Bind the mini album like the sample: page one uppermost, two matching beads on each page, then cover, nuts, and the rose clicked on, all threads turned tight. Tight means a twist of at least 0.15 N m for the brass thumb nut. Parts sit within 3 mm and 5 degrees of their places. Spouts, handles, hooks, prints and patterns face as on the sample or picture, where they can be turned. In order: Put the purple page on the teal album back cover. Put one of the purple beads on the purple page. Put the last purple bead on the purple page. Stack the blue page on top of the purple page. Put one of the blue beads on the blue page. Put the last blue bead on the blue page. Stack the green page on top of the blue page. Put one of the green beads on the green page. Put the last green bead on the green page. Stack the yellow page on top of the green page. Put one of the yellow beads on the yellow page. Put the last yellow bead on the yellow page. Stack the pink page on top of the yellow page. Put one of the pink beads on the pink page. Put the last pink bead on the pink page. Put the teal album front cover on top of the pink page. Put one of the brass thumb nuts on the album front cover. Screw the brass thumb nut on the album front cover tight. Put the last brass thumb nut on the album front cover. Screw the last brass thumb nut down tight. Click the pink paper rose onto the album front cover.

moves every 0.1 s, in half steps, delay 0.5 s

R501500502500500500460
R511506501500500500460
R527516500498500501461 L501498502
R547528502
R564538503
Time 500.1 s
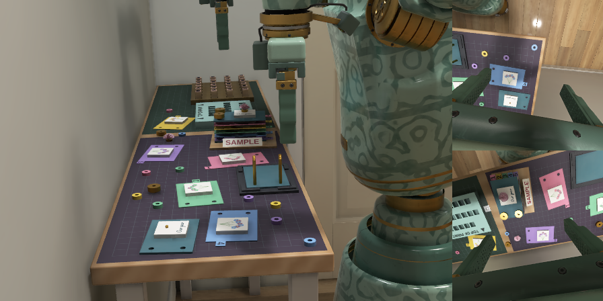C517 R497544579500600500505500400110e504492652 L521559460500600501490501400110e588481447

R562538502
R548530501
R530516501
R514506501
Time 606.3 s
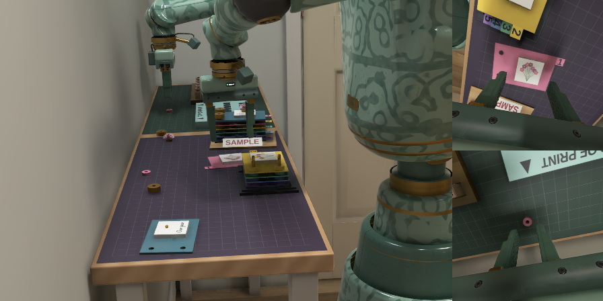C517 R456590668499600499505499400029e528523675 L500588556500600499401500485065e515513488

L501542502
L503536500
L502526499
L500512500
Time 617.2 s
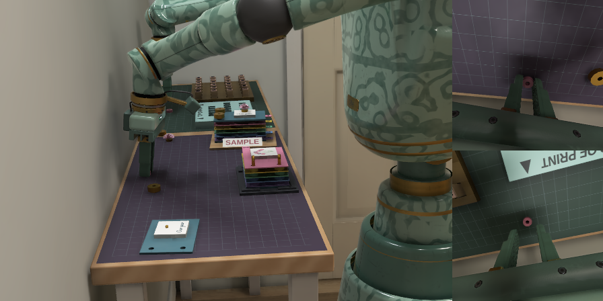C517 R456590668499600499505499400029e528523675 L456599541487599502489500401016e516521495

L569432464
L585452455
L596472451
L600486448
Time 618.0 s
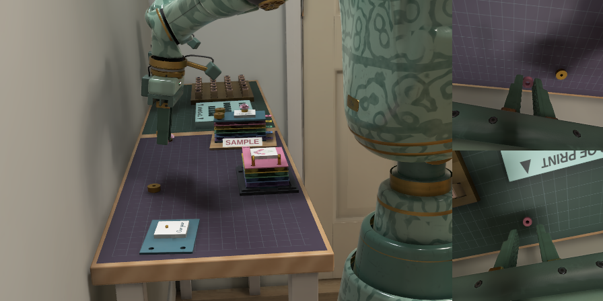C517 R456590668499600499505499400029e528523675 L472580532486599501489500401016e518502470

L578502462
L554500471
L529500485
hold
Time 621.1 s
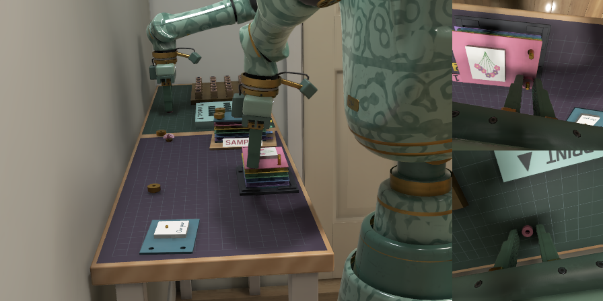C517 R456600668500600499505499400029e527528673 L509588513487599502489500401016e530504447

hold
R500498500500500500496
hold
hold
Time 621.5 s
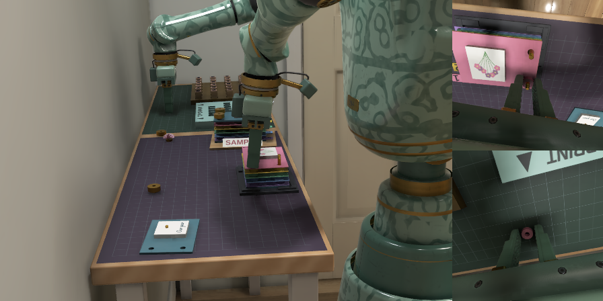C517 R456601668500600499505499400016e527528673 L509588513487599502489500401016e530504447

hold
R500476497 L500500500500500500510
R502450493 L500500500500500500509
R509426479
R517418461 L503496500
R527424440 L503478500
R534440420 L496460495
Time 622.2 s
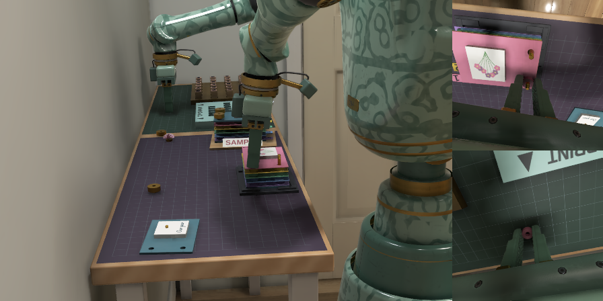C517 R456599668499600499505499400016e527528673 L509588513487599502489500401018e530504447

R539458408 L478458472499500498500
R542474402 L458468446499498496540
R543486400 L444482427500498494500
R543494397 L438492419500498494500
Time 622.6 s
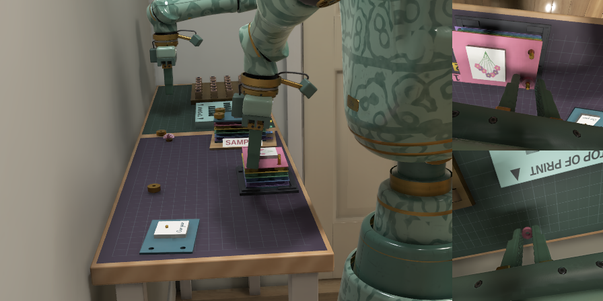C517 R459583660499600499505499400016e530521678 L509587513487599502489500401025e530503447

R543498397 L435496416499496493500
R543500397 L435498416499496493500
R541500398 L437502415498496494500
R543500397 L438508416498498494500
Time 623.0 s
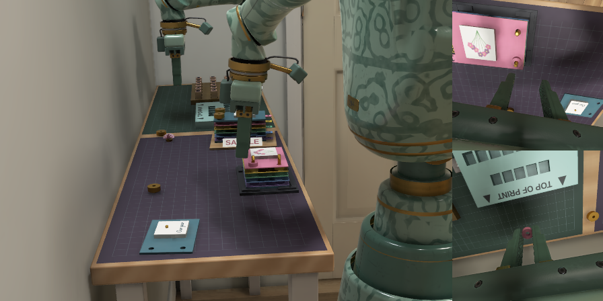C517 R467577641499600499505499400016e530519678 L501580504490599501489500401065e535498441

R543498400 L440518419498498494500
R541500401 L444526427499498496500
R541500398 L463534448500498497500
R543498400e456522440 L481534475
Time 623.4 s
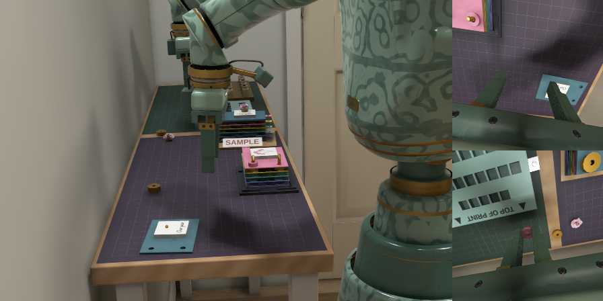C517 R476577619499600499505499400016e525522674 L487579486495600501492500400065e539499437

R542498402e457522432 L494522490
R543500400
R543498400
R543498400 L501500502
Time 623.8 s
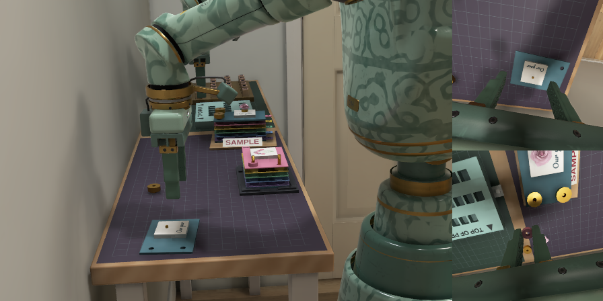C517 R485577598499600499505499400016e516526664 L476585471500600501493501400065e537504439

R541498401e464508410
R541500401e470510404
R543500400e476506402
R543498400e480502398
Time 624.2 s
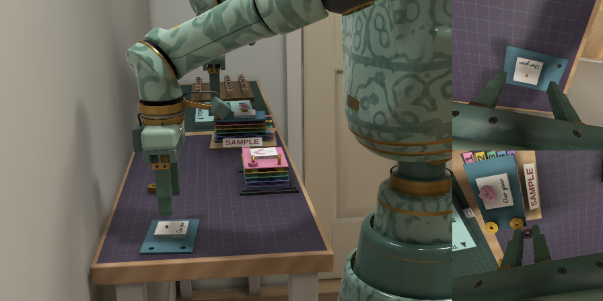C517 R494577577499600499505500400016e507529649 L475587470499600501494501400065e537506440

R541498401e489500399
R541498401e496500398 L500500500499500498500
R541498401e506500397
R543500400e511500397 L501500502
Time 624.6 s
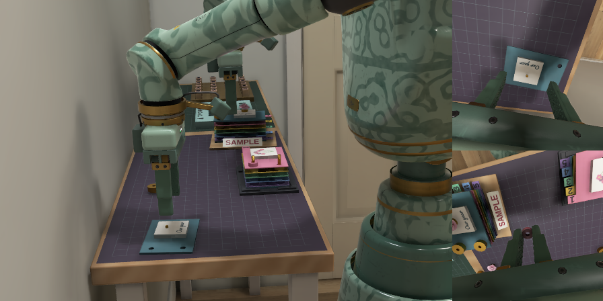C517 R503577556500600500505500400016e500530628 L475588470499600500494500400065e537506440

R541498401e518500399
R539498408e525500407
R531498426e525500425
R522498449
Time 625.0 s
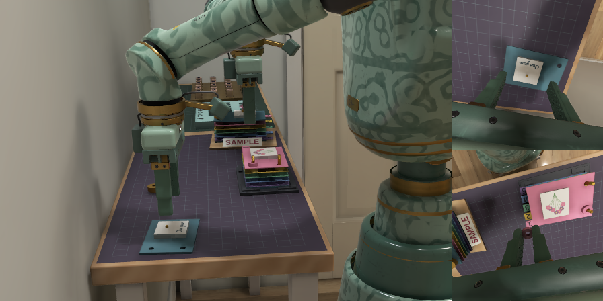C517 R511577535499600500505500400016e499530606 L475588470500600500494500400065e536506440

R512500474
hold
R500500500
hold
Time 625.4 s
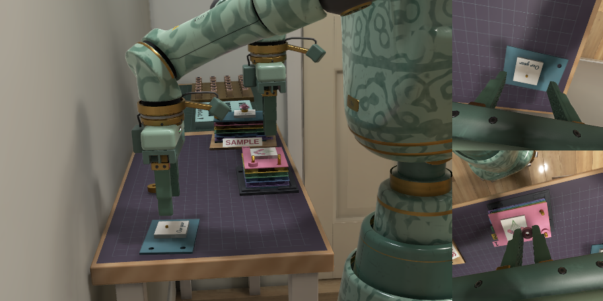C517 R519576516499600500505500400016e503529587 L475588470500600500494500400065e536506440

hold
hold
hold
hold
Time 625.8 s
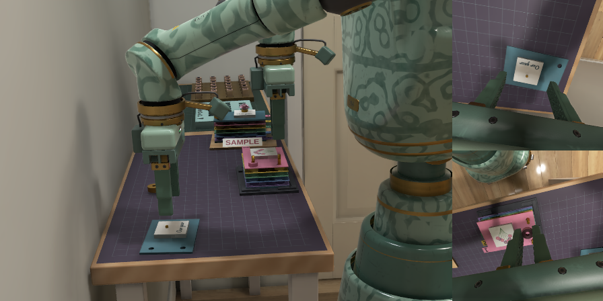C517 R521576512499600499505499400016e505529583 L475588470500600500494500400065e536506440

hold
R503512500
R504524499
R503528497
R502526499
R503522500
R501514502
R500510500
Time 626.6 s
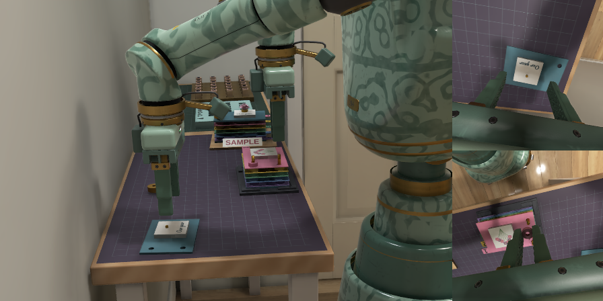C517 R521579512500600499505499400016e505531584 L475588470500600500494500400065e536506440

R500510500
hold
hold
hold
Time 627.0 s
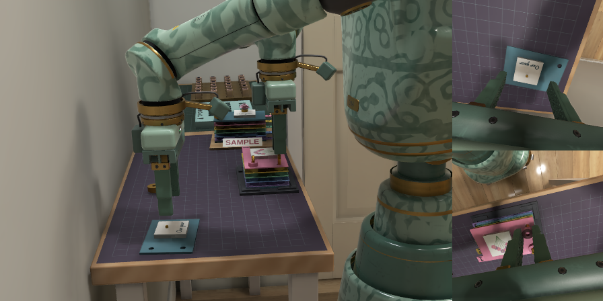C517 R521583512499600499505499400016e507534584 L475588470500600500494500400065e536506440

R500508500 L500512500
R501516502 L500526500
R501518502 L500538500e492516509
R500514500 L500540500
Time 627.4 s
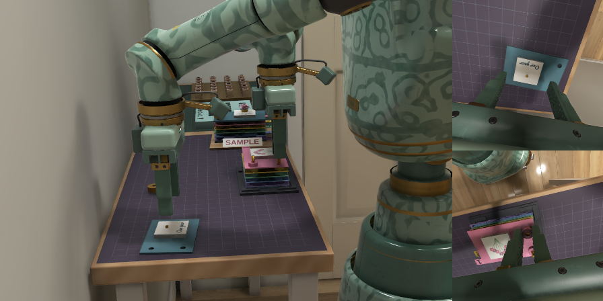C517 R521585512500600499505499400016e507535584 L475588470500600500494500400065e536506440

R500508500 L501536502
L501526502
L502512499
hold
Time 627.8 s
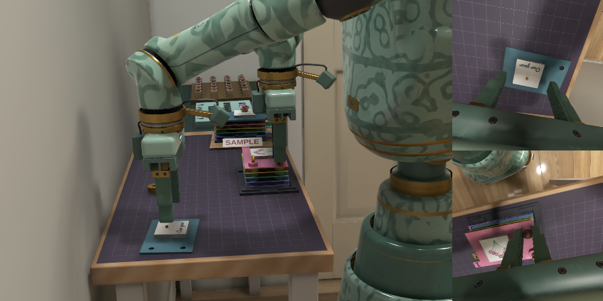C517 R521588512499600499505499400016e508536584 L475593470500600500494500400065e535508441

hold
L501498502501500502479
hold
hold
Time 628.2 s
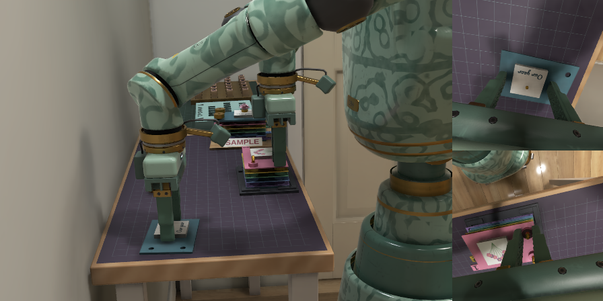C517 R521589512499600499505499400016e508537584 L475599470500600500494500400065e534512443

L500500500
hold
L500500500500500500495
hold
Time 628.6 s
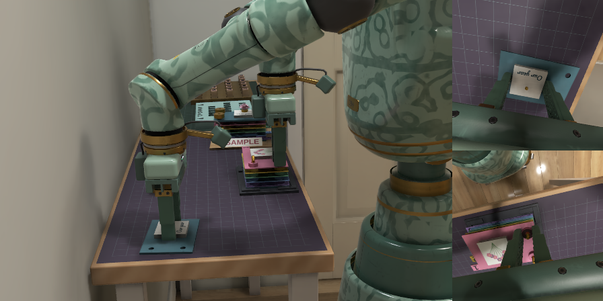C517 R521589512499600499505499400016e508537584 L475598470499600501494501400048e535512442

hold
R501500502500500500510
R501500502500500500509
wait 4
R500486500e500498497 L501488502
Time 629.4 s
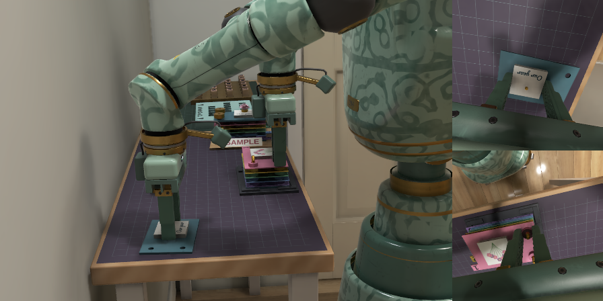C517 R521589512499600499505499400026e508537584 L475598470499600501494501400048e535512442

R502464499 L503466503
R492450515500498500511 L507442515500498500500
R471452546 L519428531
R452464573500498500500 L532428552500498500500
R443478587500496500500e470490587 L542442570
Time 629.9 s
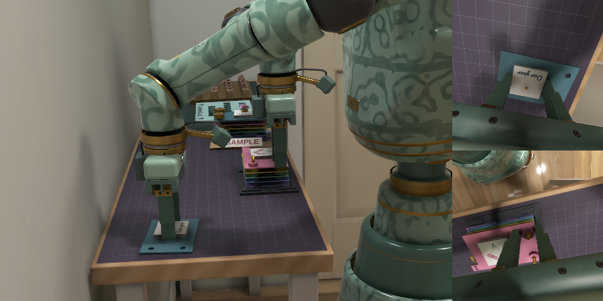C517 R521588512499600499505499400025e508537584 L475598470499600501494501400048e535511442

R440488592e479500595 L551460580499496498500
R439494595500496500500e487502598 L556476586
R439496595e493500596 L558486588502496499500
R438498596503496500500e499500594 L559494589
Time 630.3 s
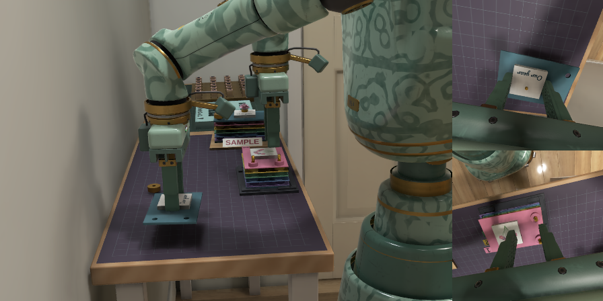C517 R516579520499600499506499400036e502531592 L479585476498600500495500400048e537503439

R439500595e506500590 L559498589502496499500
R440500592500496500500e512500587 L558500588
R440500592500496500500e517500583 L556500586500496500500
R439500595e519500576 L555500585
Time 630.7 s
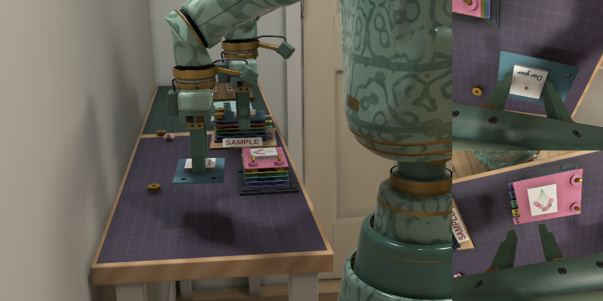C517 R503577539499600498509498400036e499531613 L490579493498600500497499400048e535497441

R439500595503498500500 L549498574502498499500
R440500592501496502500 L537498555502498499500
R440500592 L523498533
R440502592500496500500 L512500514
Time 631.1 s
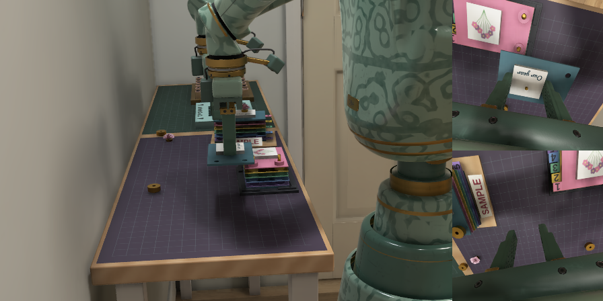C517 R490577559499600498512498401036e501531632 L502579511498600500500500400048e528495449

R438504593e525500544
R440510592501496502500e525504534
R441520591e522508528 L499498498
R446534587501496502500
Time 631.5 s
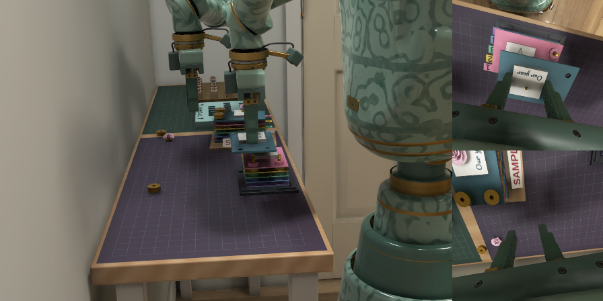C517 R476577579499600499514499401036e506530646 L510579523499600500501500400048e523494458

R457542566
R473544539
R490536516
R498518504
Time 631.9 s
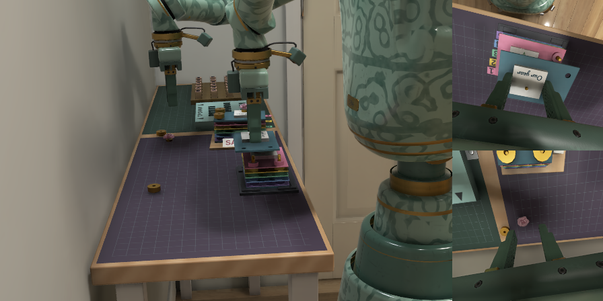C517 R463579598499600499516499401036e511531654 L511579524499600500501500400048e523494458

hold
hold
hold
hold
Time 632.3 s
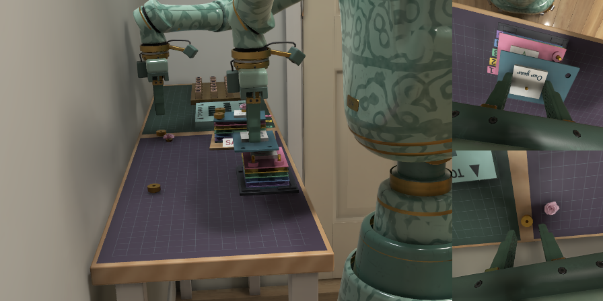C517 R457588608499600499518499402036e513534656 L510579523499600500501500400048e523494458

hold
R500498497
hold
R502498499
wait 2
L511502509
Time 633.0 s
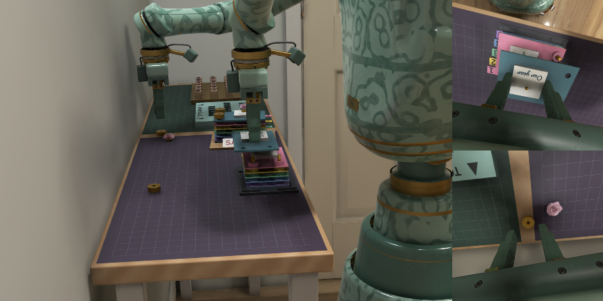C517 R457589608499600499517499402036e513534655 L510579523499600500501500400048e523494458

L520506517
L523512517
L519516516
L511514509
L504512502
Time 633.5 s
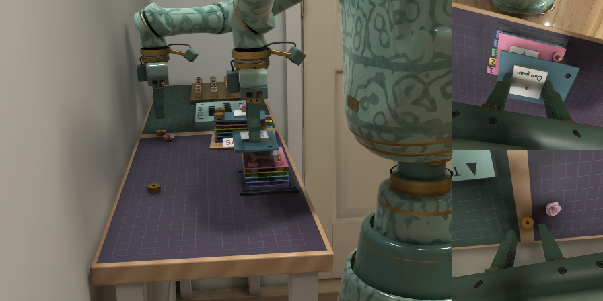C517 R457589608499600499517499402036e513534655 L510579524499600500501500400048e523494459

L502510499
L500510500
hold
L501502502
